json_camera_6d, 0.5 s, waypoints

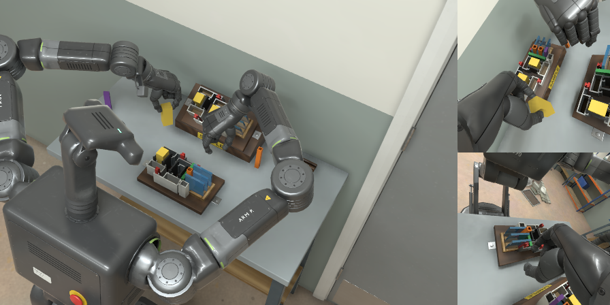R -31 -11 1472, -6 63 77, -93 24 -27, 16, tips 15 25 124, 15 69 125, 6 43 73, -10 40 65, -21 39 59. L -176 -130 1525, -7 62 78, -93 23 -27, 14, tips 15 -25 124, 15 -63 125, 7 -44 64, -10 -41 57, -22 -41 51. Base. Camera 1277, 7 -62 -78
{"right": {"position": [-0.031, -0.011, 1.472], "rotation": [0.354, 0.736, -0.577, -0.933, 0.236, -0.272], "gripper": 0.016, "thumb": [0.015, 0.025, 0.124], "index": [0.015, 0.069, 0.125], "middle": [0.006, 0.043, 0.073], "ring": [-0.010, 0.040, 0.065], "little": [-0.021, 0.039, 0.059]}, "left": {"position": [-0.176, -0.130, 1.525], "rotation": [0.348, 0.750, -0.562, -0.935, 0.233, -0.268], "gripper": 0.014, "thumb": [0.015, -0.025, 0.124], "index": [0.015, -0.063, 0.125], "middle": [0.007, -0.044, 0.064], "ring": [-0.010, -0.041, 0.057], "little": [-0.022, -0.041, 0.051]}, "base": [0.000, 0.000, 0.000]}

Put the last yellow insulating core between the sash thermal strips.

{"right": {"position": [0.027, -0.026, 1.487], "rotation": [-0.018, 0.773, -0.634, -0.998, -0.056, -0.039], "gripper": 0.021, "thumb": [0.015, 0.022, 0.124], "index": [0.015, 0.072, 0.126], "middle": [0.006, 0.043, 0.075], "ring": [-0.010, 0.040, 0.066], "little": [-0.021, 0.039, 0.059]}, "left": {"position": [-0.151, -0.071, 1.468], "rotation": [0.660, 0.616, -0.430, -0.748, 0.488, -0.450], "gripper": 0.000, "thumb": [0.016, -0.042, 0.120], "index": [0.018, -0.047, 0.120], "middle": [0.007, -0.045, 0.063], "ring": [-0.011, -0.042, 0.057], "little": [-0.021, -0.041, 0.051]}, "base": [0.000, 0.000, 0.000]}
